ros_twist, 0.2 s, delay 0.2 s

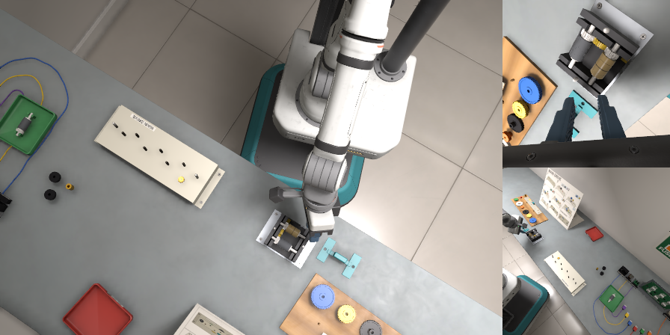R 431 29 74, 41 11 -91, -85 -33 -42, 27. Camera 553 -81 1169, -20 -5 -98, -25 97 0

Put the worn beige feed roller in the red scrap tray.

twist: {linear: {x: -0.029, y: -0.093, z: 0.001}, angular: {x: 0.75, y: -0.12, z: -0.78}}
gripper: {position: 0.027}
